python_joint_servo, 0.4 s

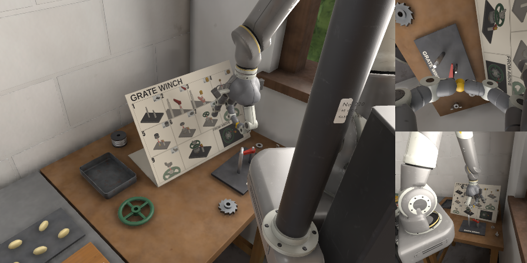R joints 0 17 24 133 -20 36 2, 414 149 164, 0 3 -100, 94 34 1, 9, tips 0 -18 157, 30 97 176, 0 14 159, -30 108 170. Torso joints 870. Base. Camera -358 339 726, 80 -7 -60, -7 -100 2
arm.servo_j([0.001, 0.301, 0.411, 2.322, -0.342, 0.626, 0.037])
arm.gripper.move(0.009)
arm.move_thumb(0.000, -0.018, 0.157)
arm.move_index(0.030, 0.097, 0.176)
arm.move_middle(0.000, 0.014, 0.159)
arm.move_ring(-0.030, 0.108, 0.170)
torso.move(0.870)
base.move(0.000, 0.000, 0.000)

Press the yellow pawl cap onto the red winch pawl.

arm.servo_j([0.148, 0.420, 0.426, 2.359, -0.420, 0.501, -0.200])
arm.gripper.move(0.000)
arm.move_thumb(0.000, -0.005, 0.150)
arm.move_middle(0.000, -0.008, 0.147)
